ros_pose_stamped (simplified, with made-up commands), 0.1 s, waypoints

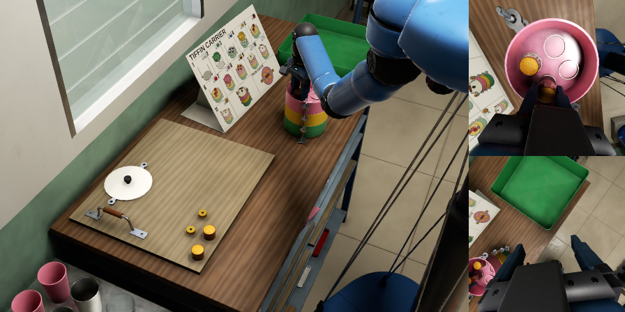R 547 -386 1149, 40 -15 -91, -34 -94 0, 94. L 571 -31 1006, 0 0 -100, -100 9 0, 35. Base. Camera -475 1077 2122, 57 -46 -68, -62 -78 0
right_pose: {position: {x: 0.5472, y: -0.3857, z: 1.1490}, orientation: {x: 0.961, y: -0.170, z: 0.213, w: 0.038}}
right_gripper: {position: 0.0940}
left_pose: {position: {x: 0.5710, y: -0.0308, z: 1.0061}, orientation: {x: 0.675, y: -0.738, z: 0.000, w: 0.002}}
left_gripper: {position: 0.0349}
base: {forward: 0.0000, left: 0.0000, turn_left: 0.000}

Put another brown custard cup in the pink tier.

right_pose: {position: {x: 0.5470, y: -0.3861, z: 1.1479}, orientation: {x: 0.963, y: -0.168, z: 0.209, w: 0.038}}
left_pose: {position: {x: 0.5711, y: -0.0309, z: 1.0029}, orientation: {x: 0.675, y: -0.737, z: 0.000, w: 0.002}}
left_gripper: {position: 0.0310}
base: {forward: 0.0002, left: -0.0007, turn_left: 0.000}
